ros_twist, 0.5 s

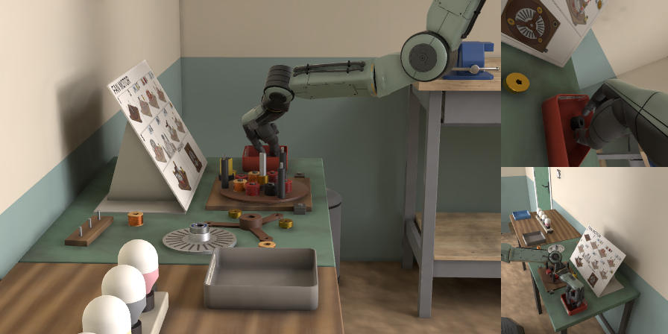R 562 -371 34, -25 -36 -90, 62 -77 14, 18, tips 19 30 148, 20 83 150, 8 52 89, -13 49 79. Base. Camera 529 1663 511, 4 -97 -25, -100 -4 -1

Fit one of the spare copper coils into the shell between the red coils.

twist: {linear: {x: 0.000, y: 0.000, z: 0.078}, angular: {x: 0.00, y: 0.00, z: 0.00}}
gripper: {position: 0.018}
thumb: {thumb_x: 0.000, thumb_y: 0.000, thumb_z: 0.000}
index: {index_x: 0.000, index_y: 0.000, index_z: 0.000}
middle: {middle_x: 0.000, middle_y: 0.000, middle_z: 0.000}
ring: {ring_x: 0.000, ring_y: 0.000, ring_z: 0.000}
cmd_vel: {linear: {x: 0.000, y: 0.000}, angular: {z: 0.000}}
